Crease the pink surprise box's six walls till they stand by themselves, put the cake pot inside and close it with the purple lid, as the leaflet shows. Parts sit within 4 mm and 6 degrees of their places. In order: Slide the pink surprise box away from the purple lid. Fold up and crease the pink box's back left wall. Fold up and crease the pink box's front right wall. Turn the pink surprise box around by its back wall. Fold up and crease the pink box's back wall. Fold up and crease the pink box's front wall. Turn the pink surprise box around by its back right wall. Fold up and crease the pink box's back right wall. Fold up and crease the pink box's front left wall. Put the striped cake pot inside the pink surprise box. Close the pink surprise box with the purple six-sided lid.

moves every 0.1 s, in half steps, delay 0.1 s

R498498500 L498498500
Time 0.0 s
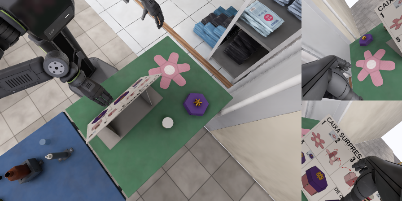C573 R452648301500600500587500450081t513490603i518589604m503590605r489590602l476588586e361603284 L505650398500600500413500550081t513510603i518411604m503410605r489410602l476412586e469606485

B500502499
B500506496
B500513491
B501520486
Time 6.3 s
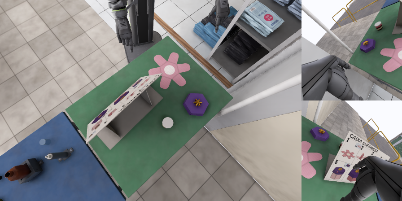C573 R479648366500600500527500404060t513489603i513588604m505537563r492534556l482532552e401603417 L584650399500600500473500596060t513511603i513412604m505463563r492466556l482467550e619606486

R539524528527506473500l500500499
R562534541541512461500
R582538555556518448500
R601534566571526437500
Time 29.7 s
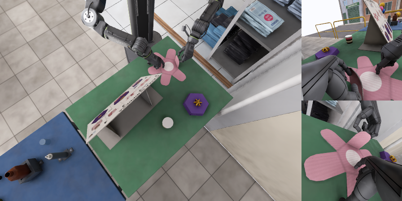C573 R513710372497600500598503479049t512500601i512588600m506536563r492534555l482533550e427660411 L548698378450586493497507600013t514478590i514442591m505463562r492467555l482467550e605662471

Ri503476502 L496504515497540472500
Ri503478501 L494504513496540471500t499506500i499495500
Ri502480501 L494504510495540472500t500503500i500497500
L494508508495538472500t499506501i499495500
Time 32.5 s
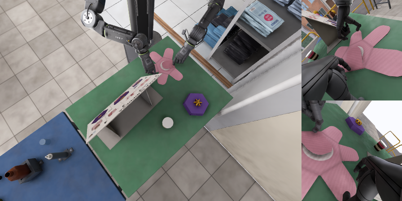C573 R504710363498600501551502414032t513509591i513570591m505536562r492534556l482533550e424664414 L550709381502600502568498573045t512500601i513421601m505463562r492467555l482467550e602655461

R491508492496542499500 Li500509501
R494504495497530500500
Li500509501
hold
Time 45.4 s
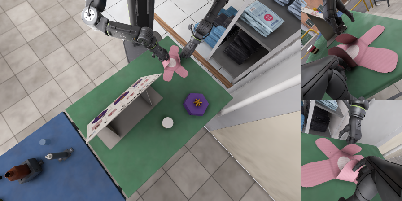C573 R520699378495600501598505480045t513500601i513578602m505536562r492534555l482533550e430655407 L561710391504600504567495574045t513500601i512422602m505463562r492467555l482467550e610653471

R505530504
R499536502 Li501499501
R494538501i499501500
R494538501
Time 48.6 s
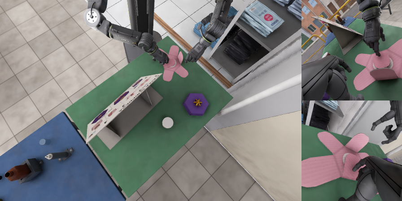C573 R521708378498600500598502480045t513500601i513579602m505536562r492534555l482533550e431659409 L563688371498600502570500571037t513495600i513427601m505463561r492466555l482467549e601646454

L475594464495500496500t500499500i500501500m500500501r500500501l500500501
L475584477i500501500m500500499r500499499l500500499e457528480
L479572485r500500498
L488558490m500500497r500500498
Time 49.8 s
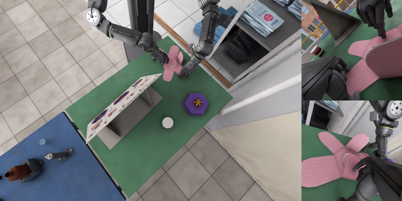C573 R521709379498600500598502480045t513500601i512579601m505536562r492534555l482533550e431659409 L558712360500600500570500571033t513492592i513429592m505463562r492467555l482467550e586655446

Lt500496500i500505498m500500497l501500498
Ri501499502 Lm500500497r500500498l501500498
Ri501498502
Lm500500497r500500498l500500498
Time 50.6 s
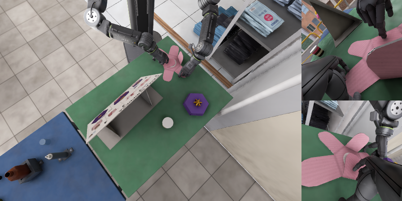C573 R521708379497600500598503479046t513500601i512580602m505536562r492534555l482533550e431659409 L558712360501600500570499571034t513493592i513430591m505463556r492467551l482467546e586655446

R479472500502506501500i501497501
R487458500502502494500
R497446500504500485500i500500499
R506432502505500481500i499501499
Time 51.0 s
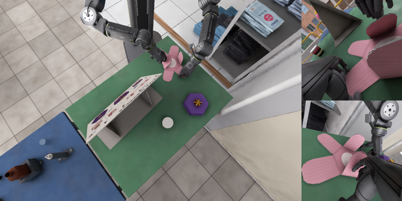C573 R518703379498600502597503475044t513500601i514577603m505536562r492534555l482533550e427657409 L558712360501600500570499571034t513493592i513430591m505463555r491466550l482466545e586655446

R510428503507500480500
R519436505504500485500
R528454507
R536490510
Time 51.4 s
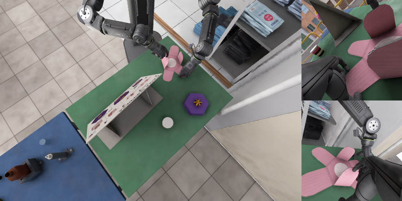C573 R520691380508600504597493475045t513500601i513578602m505536562r492534555l482533550e424655409 L558712360501600500570499571034t513493592i513430591m505463555r491466550l482466545e586655446

R534522510
R509528502
R477514494
R456502487
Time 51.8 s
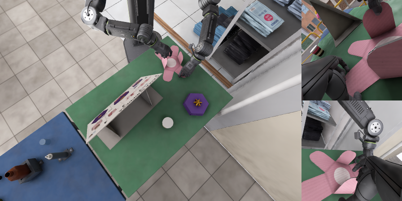C573 R524693381508600505597493475045t513500601i513578602m505536562r492534555l482533550e428656408 L558712360501600500570499571034t513493592i513430591m505463555r491466550l482466545e586655446

R453498487
R468498492
R485492496 L500510503499496502500
R497472500499500507500 L505508509499484502500
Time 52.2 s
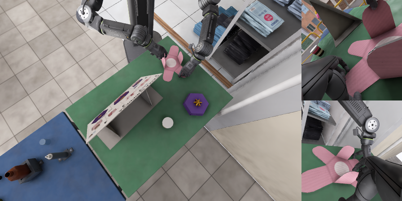C573 R518693379509600504597493475045t513500601i513578602m505536562r492534555l482533550e423655410 L558712360501600500570499571034t513493592i513430591m505463555r491466550l482466545e586655446

R502456501496500515500 L510504519499472502500
R497458497497500516500 L515504528499462502500
R491476495497500513500 L514504533502458501500
R479490491 L510504535502456501500
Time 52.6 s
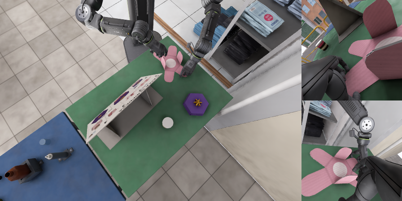C573 R517687378502600503597499475045t513500601i513578602m505536562r492534555l482533550e424652408 L560712362501600500558500582033t511492592i513428591m505463555r491466550l482466545e591655450

R472496487498500506500 L506504534500456500500
R467498483498500506500 L502504535499454502500
R467498483498500506500 L499504536499454502500
R473498488498498506500 L496506536499456502500e516508524
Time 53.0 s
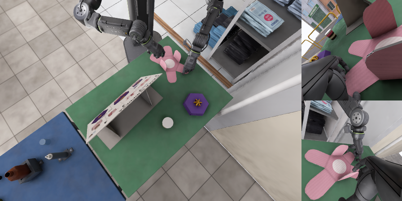C573 R513686376499600502597502475045t513500601i513578602m505536562r492534555l482533550e422650408 L561712366501600501538499593033t511492592i513428591m505463555r491466550l482466545e598655456

R481502492499500504500 L495506535500456500500
R493528496499500504500 L490506536500456500500
R503556500e509516502 L489504538500454500500
R510578503 L488504537500454500500t503497501i500506499r500499500
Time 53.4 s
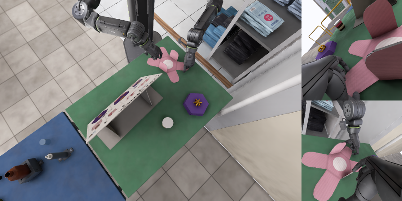C573 R509687374496600501597505475045t513500601i513578602m505536562r492534555l482533550e421649408 L560712372500600500512500599033t511492592i513428591m505463555r491466550l482466545e600657460

R513582506 L488504537500456500500
R510574506 L486504538500456500500
R509560505 L485504537500458500500
R505538504 L487504528500470500500
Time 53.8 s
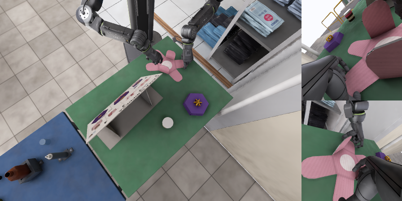C573 R511701375495600502597505475045t513500601i513578602m505536562r492534555l482533550e423654409 L558712378500600501486499599033t512492592i512428591m505463555r492465550l482466545e600660462

L492504516498484499500
hold
hold
hold
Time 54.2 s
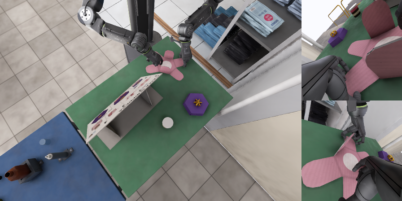C573 R511706375495600501597505475045t513500601i513578602m505536562r492534555l482533550e424656410 L557712381500600500473500596033t512492592i512428591m505463555r492465550l482466545e599662462

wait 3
R499498502
hold
hold
R500510497
R499522494
R499532494
R500530497
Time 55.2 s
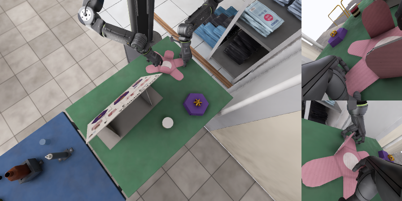C573 R511707374495600501597505475045t513500601i513578602m505536562r492534555l482533550e424657410 L557712381500600500473500596033t513492592i512428591m505463555r492465550l482466545e599662462

R498520499
R497516500
R497516500i500502500
hold
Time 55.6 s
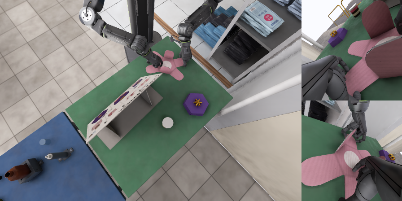C573 R512709374497600501597503475044t513500601i513577602m505536562r492534555l482533550e424658411 L557712381500600500473500596033t513491592i512428591m505463555r492465550l482466545e599663462

hold
Lt501498501i501505500
Ri499503501 Lt500499500i500502500
Lt500501501i500499501
Lt502502502i500498502
Lt501503503i500498503
hold
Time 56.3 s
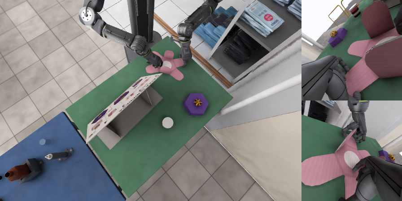C573 R512709374497600500597503476044t513500601i513578601m505536562r492534555l482533550e424659411 L556712381500600500473500596033t512491592i512427592m505463555r492465550l482466545e598663462

Ri499504501 L502506501
L502508501t500503502i500498501
L504508501t501503500i500499499
L516508503
L527506505500498500500t500504501i500503498m500500507r500501506l500502505
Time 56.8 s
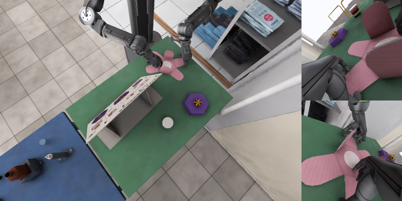C573 R512709374497600500597503476044t513500601i513578602m505536562r492534555l482533550e424659411 L556712381500600500473500596034t513491594i512427594m505463555r492465550l482466545e599662462

Ri499504501 L536506507t499498499i500505500m500500506r500501505
L536506510t498495499i501506500m500500503r500500502l500500502
Ri499505501 L525510508t498499499i500501500m500500502r500500502l500500501
Ri499505500 L513510503t498500499i500499499
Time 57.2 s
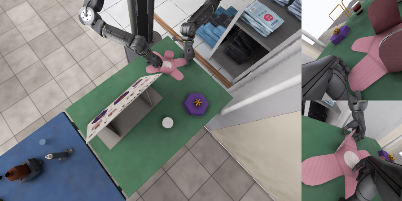C573 R512709374498600500597502476044t513500601i513578602m505536562r492534555l482533550e424659411 L561712382500600500472500596031t514491592i513431593m505463561r492466554l482467549e601662464

L503510500t498502499
Li499497500
Ri499505499 Lt500497499i501506500
Lt501490499i501512500
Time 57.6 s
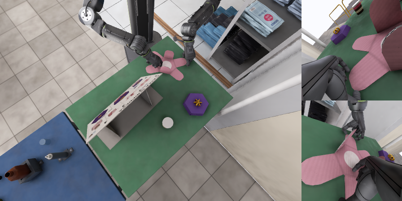C573 R511709374498600500597502476045t513500601i513578603m505536562r492534555l482533550e424659411 L562713382500600500472500596030t513490591i513431591m505463562r492466556l482467550e601662465

Lt501488500
Ri499505500 Lt501496501i501507501
Lt501498499i500502499m500500499r500500499
Lt502497499i501503499m500500497r500500497l501499498
Ri499506500 L500504503e504492498
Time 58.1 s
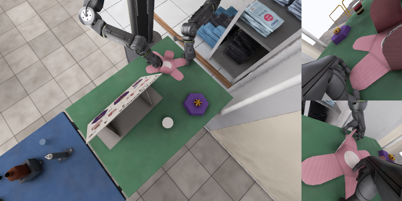C573 R511709374498600500597503476045t513500601i513578602m505536562r492534555l482533550e424659411 L562713382500600499472501596026t512488591i513435592m505463562r492466556l482467550e601662465

L500494503m500500497e505490497
L500486500499500510500t501498500m500500497r500500498l500500498
L500482500495500525500
L500484500489500538500
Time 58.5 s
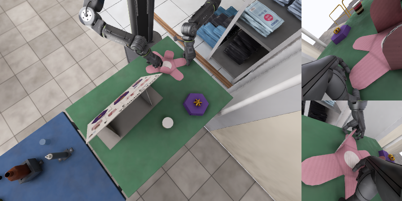C573 R512709374498600501597503476044t513500601i513578602m505536562r492534555l482533550e424659411 L562712382499600500472500596025t513487591i514435591m505463558r492466553l482467547e602661465

L502490501487500544500m500500499r500499498l500499499
Ri499507500 L502494501487500547500r500499499
L500496500486500548500
L500498500486500548500
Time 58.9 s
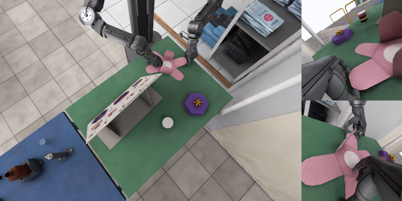C573 R512709374497600500597503476044t513500601i513578602m505536562r492534555l482533550e424659411 L562710382476597493472500596025t513487591i513435592m505463557r492466551l482466546e606661472

L498496499486500548500m500500501
Ri499508500 L496494499487500547500
L493488499487500544500
L488480498490498534500
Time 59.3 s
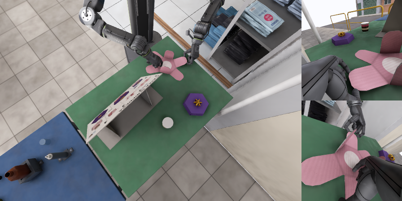C573 R512709374497600500597503476044t513500601i512578602m505536562r492534555l482533550e424659411 L561708382449585486473500596025t512487591i513435591m505463557r492465551l482466546e609662478

L481470495493498520500e504492501
Ri500509499 L472462493498500509500i500504499e501492490
L464460490t501497500m500500499e496494483
L458464488r500499499
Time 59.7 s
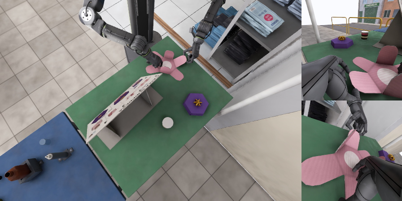C573 R512709374497600500597503476044t513500601i512578602m505536562r492534555l482533550e424659411 L559703381437575481472500596025t513487591i513434591m505463557r492465551l482466546e610661480

L452470486
L449478486m500500499
L448486485
L448494485
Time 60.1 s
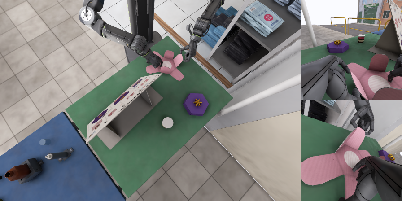C573 R511709374497600500597503475045t513500601i513579602m505536562r492534555l482533550e424658411 L552697379436575482472500596025t513487591i513435591m505463556r492465550l482466546e608662476

L450500485
Ri499508499 L462504489
L478502492t499497500i500503500l500500499
hold
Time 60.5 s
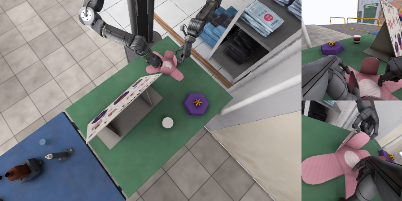C573 R511709374497600500597503475045t513500601i513579602m505536562r492534555l482533550e424659411 L544696377436575482472500596023t514486591i514438591m505463556r492465550l482466546e604664472

Lt500498500i500502500
Lt500498500i500502500
Lt501497500i500503500
hold
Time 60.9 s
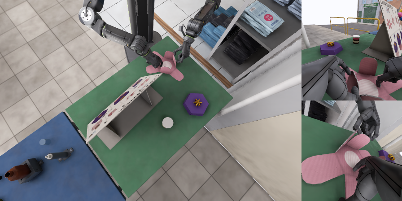C573 R511709374497600500597503476045t513500601i512579601m505536562r492534555l482533550e424659411 L542696376437575482472500596018t513482590i514440591m505463556r492465550l482466545e603665471

Ri499506500 Lt501497500i500503500
R500500500500500500500
Lt500497499i500502500
Ri500505500 Li500502500
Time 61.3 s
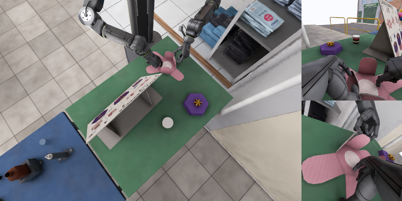C573 R511709374498600500597502476047t513500601i512582602m505536562r492534555l482533550e424659411 L542696376437575482472500596013t514479590i514444591m505463556r492465550l482466545e603665471

Ri500501500 Lt500498500i500502500
Ri501499500 Lt500498500i500502500
Ri501498500 Lt501498500i501502500
R500502503500500503500i501497501 Lt501494498i501506498l501500501
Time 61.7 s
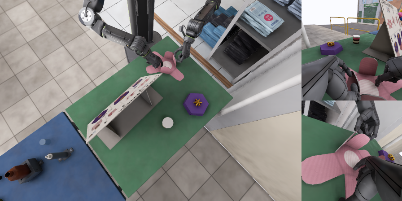C573 R512709373498600500597502476048t513500601i512584602m505536562r492534555l482533550e424659411 L542696376437575482472500596009t514476590i515446591m505463556r492465550l482466545e603665471

R500508503501500506500i501496501 L497498503t502488495i502511495
R501514506502500507500t499500500 L498498506t502488495i502511495
R498516506i500495500 L498498506498500499500t501490496i501509496l500500499
Lt499507504i498492505m500500504r500501503l500501503
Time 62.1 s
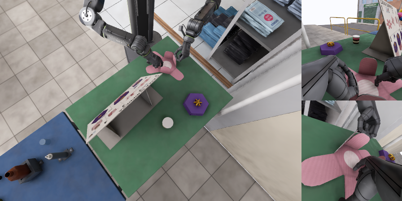C573 R512709373497600500597503475047t513500601i512583602m505536562r492534555l482533550e424658410 L542696376437575482472500596000t516467586i517456587m505463556r492465550l482466545e603665471

Ri502494501
Ri503493502
Rt501500500i503492502 Li499495502m500500502r500500502
Ri503491502 Lt500501501m500500502l500500501
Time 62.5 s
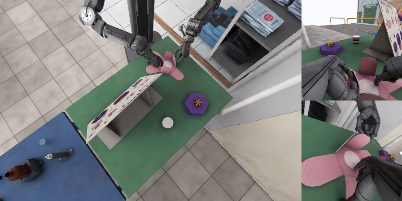C573 R512710374497600501597503475047t512500601i511583600m505536562r492534555l482533550e424659411 L542696377437575481472500596004t515472590i515449591m505463559r492465553l482467548e603665472

Ri503490502 Lr500500502l500500501
L497498500m500500502l500500501
Ri503489503 Ll500500501
Ri503488503 Lr500501501
R496514505502500507500i504488503 Li500501500
Ri504487502
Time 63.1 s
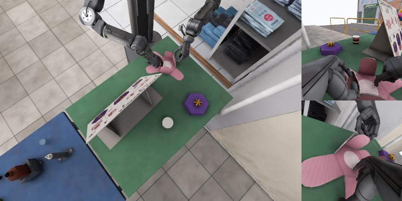C573 R512709374497600501597503475046t513500601i511582602m505536562r492534555l482533550e424659411 L542696377437575481472500596006t514473591i514446592m505464562r492466555l482467550e603665471

Li500501499
Ri504487501 Lt500502500i500499499
Ri504486501 L502502504499510494500t500503500i500498499
R493516505 L507504511497522485500
L507504514496534476500
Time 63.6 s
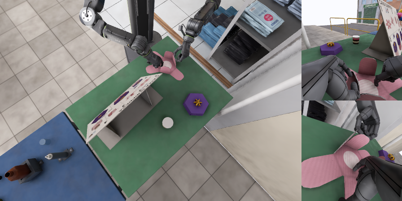C573 R512709373497600500597503475046t513500601i512581602m505536562r492534555l482533550e425659411 L542696377437576482472500596006t514474591i515446591m505464562r492466556l482467550e603665471

Ri504486501 L504504514495538472500t500502500i500499500
L501504514496540471500t500503500i500497500
Ri503486501 L500502516496540471500t500501500i500499500
Ri503486501 L500502516496540471500t499505500i499495500
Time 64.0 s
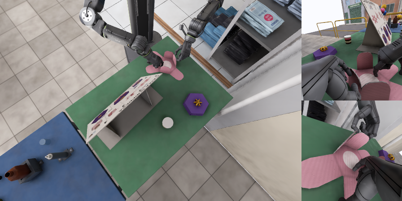C573 R512709373497600500597503475045t513500601i513580602m505536562r492534555l482533550e425659411 L543697379447584492494506600011t514477591i515444591m505464562r492466556l482467550e606660470

L497504516495540472500t500502500i500498501
L496504515495540472500t499507500i499492500
Ri503485501 L494504513495538472500t500502500i499496500
L492504509496538471500t499506500i498491499
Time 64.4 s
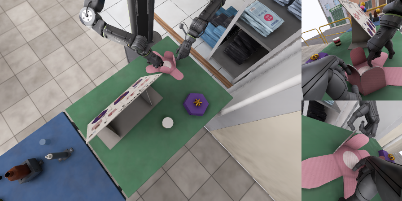C573 R512709373497600501597503475045t513500601i513579602m505536562r492534555l482533550e425659411 L544698382461592500519508598017t514481591i514439592m505464562r492466556l482467550e607655467

Ri502485501 L492508504496538471500t499503500i499496500
L493508502496540471500t499507500i499491499
L494510501495540472500t500503500i499495500
L496512499495540472500t500506502i499490502
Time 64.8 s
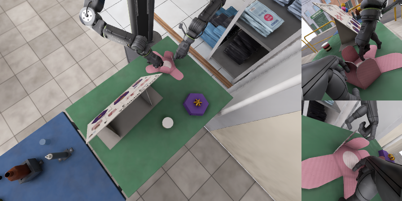C573 R512709373497600501597503475045t513500601i513579602m505536562r492534555l482533550e425659411 L544699383476597504539505592025t513486591i513432591m505464562r492466556l482467550e605653463

L497514497495538472500i499495501
L501516498496536473500t500507506i500492506
L506522499496530476500t500504504i501496504e490490481
L509524502497520485500t500505506i501494508
